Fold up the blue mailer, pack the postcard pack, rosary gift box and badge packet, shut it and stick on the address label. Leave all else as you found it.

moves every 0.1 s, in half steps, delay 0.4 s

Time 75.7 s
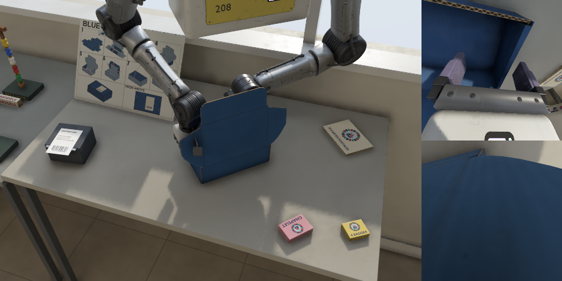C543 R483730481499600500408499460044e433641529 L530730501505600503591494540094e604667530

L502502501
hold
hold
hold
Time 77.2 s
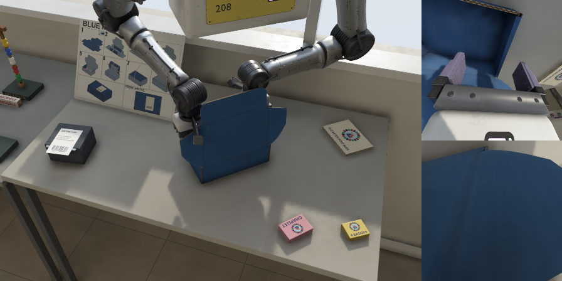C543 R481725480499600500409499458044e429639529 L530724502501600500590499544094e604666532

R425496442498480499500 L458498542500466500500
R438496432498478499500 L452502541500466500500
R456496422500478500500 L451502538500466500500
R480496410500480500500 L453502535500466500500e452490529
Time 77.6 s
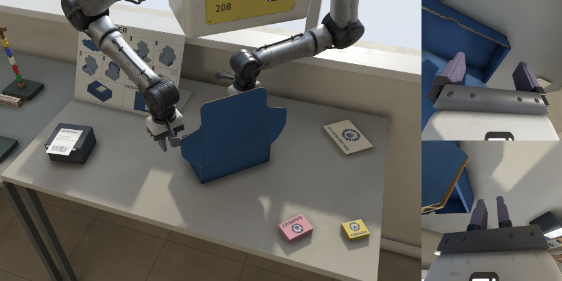C543 R462722473500600501417500445013e409634519 L523722514500600500575500566094e598662543

R498494407500480500500 L453502535498466499500e452490525
R505492407500480500500 L452504536498466499500
R508490414500482500500 L453502535500470500500
R506494448500488500500 L471500520499482502500
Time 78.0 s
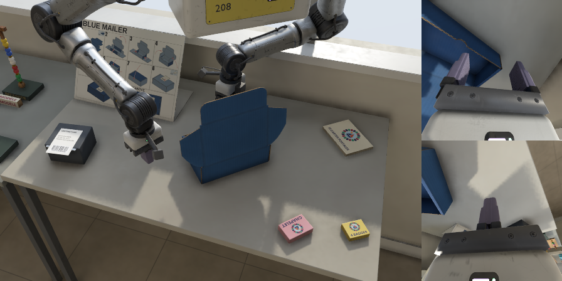C543 R452721456501600500427500432000e397636502 L512723523500600501555500583080e587659551

L491500506
L502502504
hold
hold
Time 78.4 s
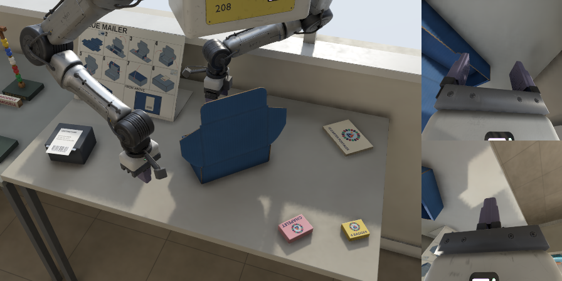C543 R453719439500600500436500423000e395643487 L503723529500600499536501593080e577656556

B503504497
B509511492
B515520487
B520528482
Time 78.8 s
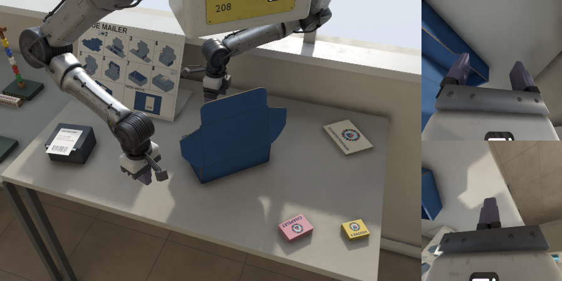C543 R453720439501600500436500423000e395643487 L503723530500600499536501593080e578656556

B525535477
B529541473
B532547470
B533552468
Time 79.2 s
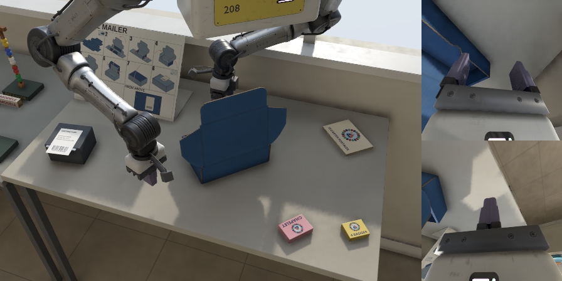C543 R460720438501600500433500425000e404643488 L513723527500600499540501592080e589656551

B533555466
B533557465
B532559464
B529559465
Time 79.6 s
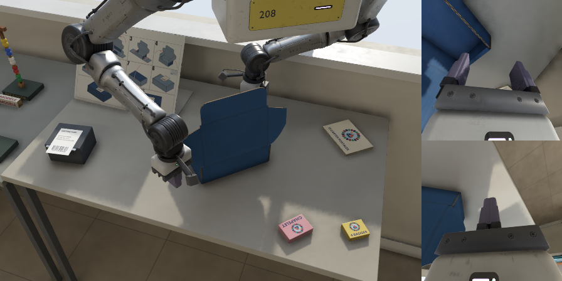C543 R480720436501600500427500432000e428643491 L540723520500600499548501588080e618656536

B526556467
B523552470
B519548472
B516541476
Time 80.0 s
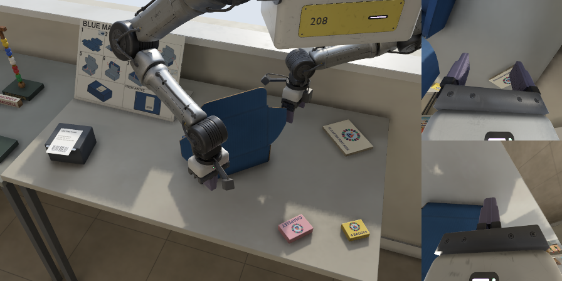C543 R504720434501600500420500440000e458643494 L573723510500600499557501582080e652656518

B512533481
B508525486
B505516491
B502507496
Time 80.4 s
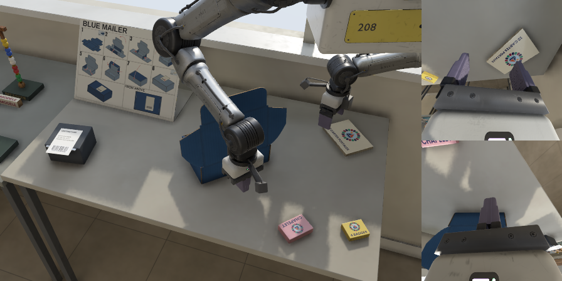C543 R523720432501600500415501447000e482643496 L599723503500600500564501577080e678656504

hold
hold
hold
hold
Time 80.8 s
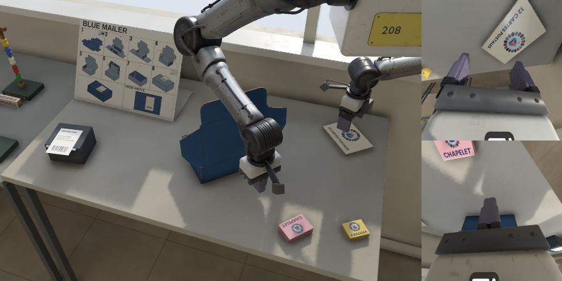C543 R530720432501600500413500450000e491643497 L608723500500600499566501575080e687656499

hold
hold
L514532523500490500500
L528564546500478500500
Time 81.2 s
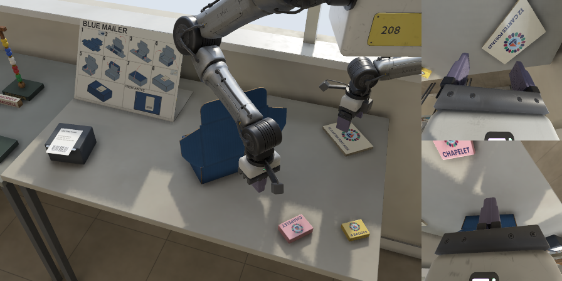C543 R529720432501600500414500450000e491643497 L608723500500600499566501575080e687656499

L532572553500476500500
L526570546500478500500e491502502
L517570528502486500500e482512490
L508566512502494500500e476516487
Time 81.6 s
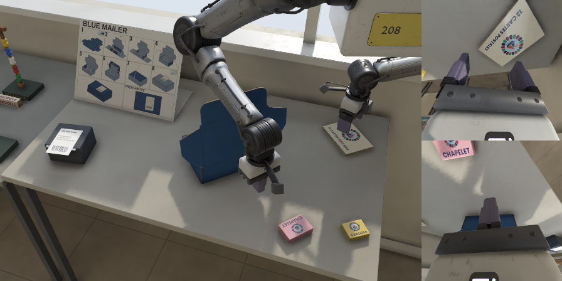C543 R529720432501600500414500450000e491643497 L610730505500600499560501580080e687655500

L502548502e478516487
L500528500
L499512494500506500500
L496504487500514500500
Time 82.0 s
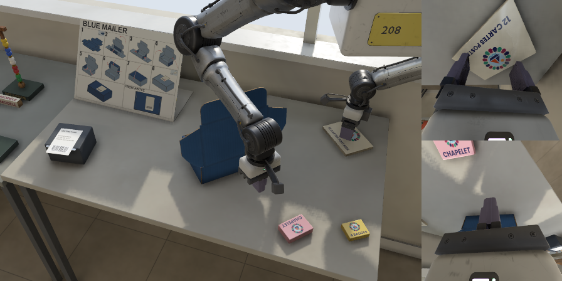C543 R530720432501600500414500450000e491643497 L615746512500600500551500586080e683657499

L494504476500524500500
L494504468500532500500
L495504462500538500500
L492504458500544500500
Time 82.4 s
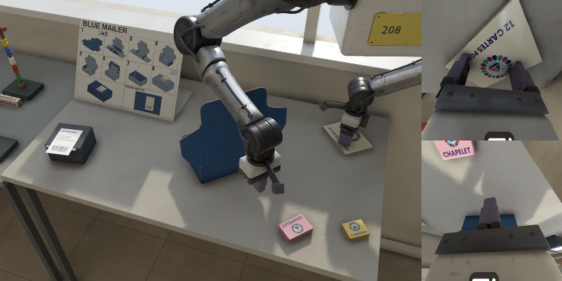C543 R530720432501600500414500450000e491643497 L614749511500600500555500584080e682659497

L491504455500548500500e503528454
R506500501 L491504453500550500500
R534504513500494500500 L493504452500550500500
R566506527500488500500 L493504454500548500500
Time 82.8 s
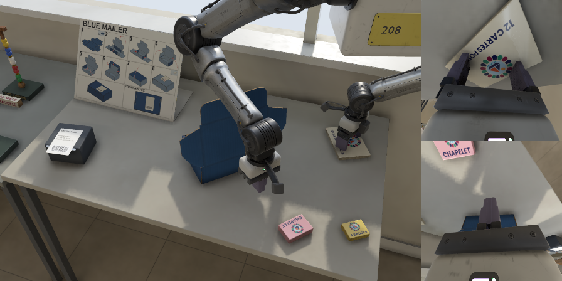C543 R530720432501600500414500450000e491643497 L613749503500600500576500565080e683663492

R581508534500486500500 L496504458500544500500
R581508534500486500500 L495504462500540500500e499518455
R581508532500486500500 L495504473500530500500e497516463
R581508532500486500500 L498502481500522500500
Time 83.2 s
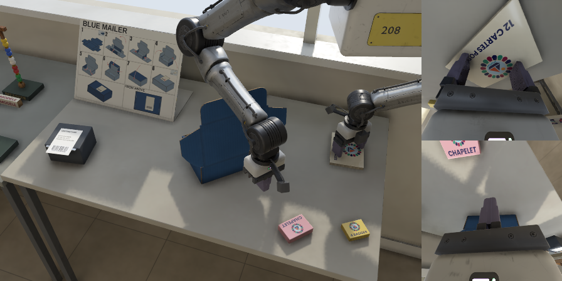C543 R537720435501600500416500446000e495645499 L610749494500600500594500534080e683668482

R581508534500486500500 L500492490
R579508536500486500500 L502478498500500500460
R579510536500486500500 L514462521500476500460
R578514538500484500500 L529454540500454500460
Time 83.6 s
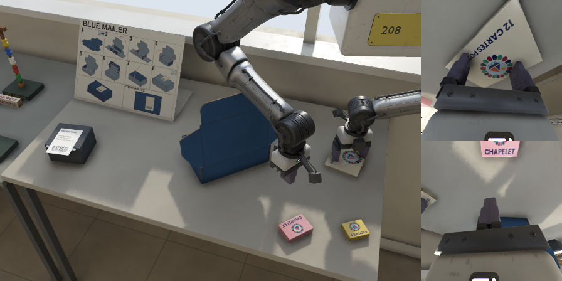C543 R555722442500600500422500437000e506650503 L609749487500600500599500511080e683671475

R577518542500484500500 L533462547500446500500e534464556
R571524543500486500500 L530472545500444500460e527466550
R566530546500486500500 L528480542500444500460e523464549
R564532549500486498500 L530486545500444500460e521464549
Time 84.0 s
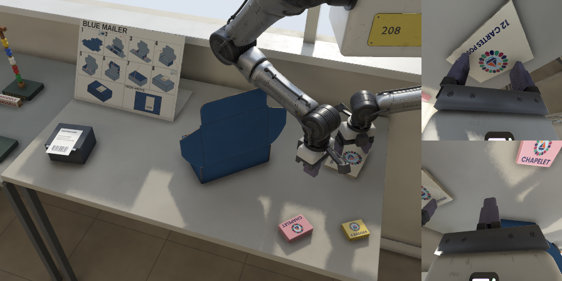C543 R572725450500600500430500429000e518653506 L612742491500600500596500528074e688667481

R563534551500486498500 L530488545500442500460e517462546
R556534546500488500500 L527488540500448500462e514466542
R533520527500492500500 L516494524500468500500e509478524
R511506508 L507498507e502494509
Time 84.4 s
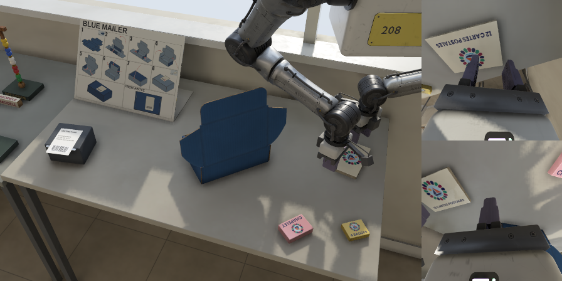C543 R588731461500600500438500421000e528655508 L619737501500600500576500565038e694659492

Le498500500
L498500500
hold
hold
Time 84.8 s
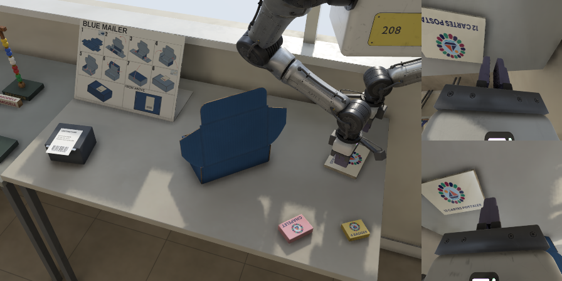C543 R596736467500600500443500418000e533656508 L623736507500600500556500583002e696654497

hold
hold
hold
R498500500 L498500500
hold
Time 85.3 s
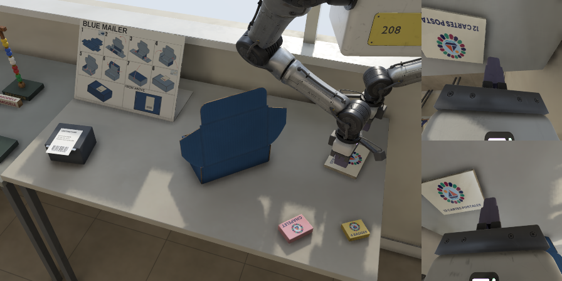C543 R596736467500600500443500418000e533656508 L623736507500600500557500582000e696654497

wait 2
R502518502500498500500 L497518505500498500500
R501536504500494500500 L494536509500494500500
R499542504 L495542507
R501542504500496500500 L495540505500496500500
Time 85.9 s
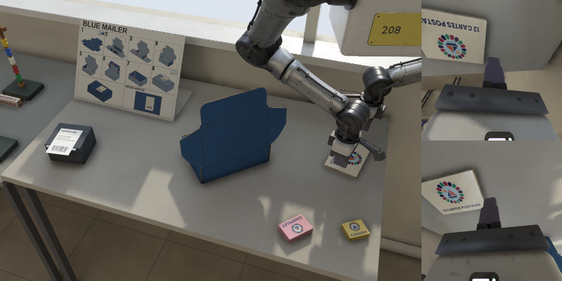C543 R595736467500600500443500418000e533656508 L622736507500600500557500582000e696654497

R502538502 L500536502
R502530502 L498532498
R505522507 L496524491e488514487
R507514514 L491514486e491514486
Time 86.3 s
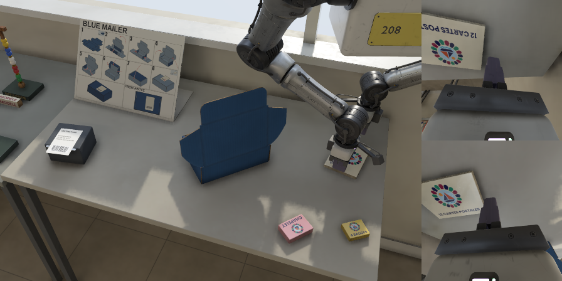C543 R595743468500600500446500416000e534659505 L621743508500600500554500584000e691656497

R511506514 L491506486
R509502514 L492502488
L495500493
hold
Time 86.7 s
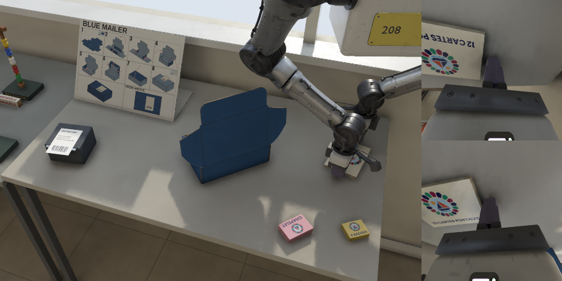C543 R596749469500600500446500416000e536660504 L621749507500600500554500584000e688659495

hold
R501492504 L497492495498500500500
R501480506502502500500 L497480495498502500500
R498460508502506500500 L499460494498506500500
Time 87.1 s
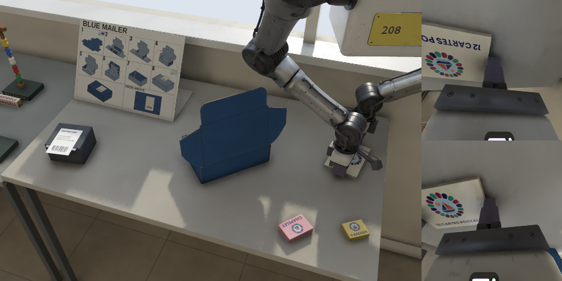C543 R598750471500600499446499416000e537660504 L620750506500600501554499584000e687659494

R498444510502508498500 L501444494498508502500
R495438517502510498500 L502438498500510502500e531484506
R493436525502514500500 L501436504500512502500e527486505
R489432535500518500500 L502434511498516502500e525482509
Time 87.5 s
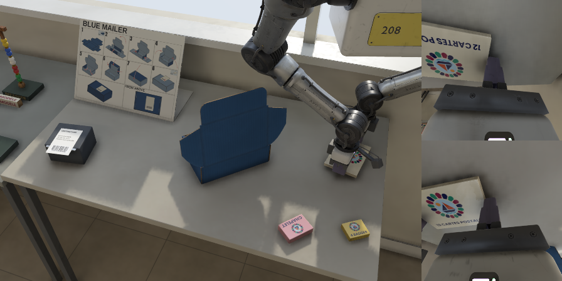C543 R597745471499600499445499417000e536658506 L620745505501600501556499583000e689658496

R486430548500520498500 L500430520498520502500e520480512
R482430560502522498500e463444542 L498430528500522502500e518480514
R481430564502524498500e443458521 L498430530498524502500e515480515
R481430566500524498500e429468506 L498430530498526502500e513480517
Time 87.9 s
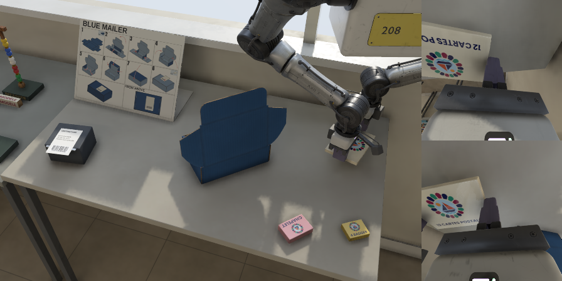C543 R595732475499600499437499423000e533650515 L621732507500600501563499578000e696654498

R483430566500524498500e429474496 L496430530500526502500e509480516
R483430566502526498500e434476491 L496430530500524502500e507480518
R486434562502524498500e443480489 L495434527500522502500e505482517
R492458541500514498500e467488493 L495460515500514502500
